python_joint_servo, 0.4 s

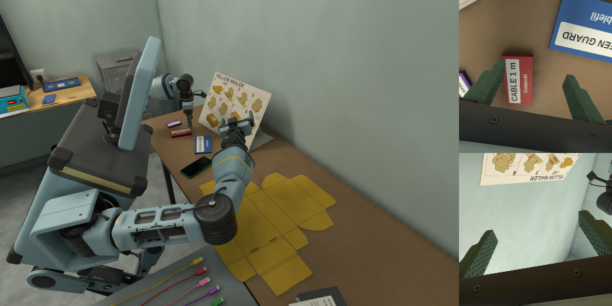R joints 135 16 -92 92 -27 0 -73, 565 182 265, 23 97 -1, -93 22 -30, 105. L joints 137 96 -85 114 95 -103 14, 381 516 91, 1 0 -100, -9 -100 0, 75. Torso joints 245. Base. Camera 386 -755 783, 12 80 -59, 98 -17 -3
right.servo_j([2.353, 0.271, -1.614, 1.613, -0.470, -0.003, -1.274])
right.gripper.move(0.105)
left.servo_j([2.388, 1.670, -1.490, 1.997, 1.657, -1.804, 0.246])
left.gripper.move(0.075)
torso.move(0.245)
base.move(0.000, 0.000, 0.000)

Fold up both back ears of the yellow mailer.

right.servo_j([2.335, 0.337, -1.629, 1.508, 0.104, -0.352, -1.197])
left.servo_j([2.387, 1.670, -1.491, 1.997, 1.656, -1.802, 0.246])
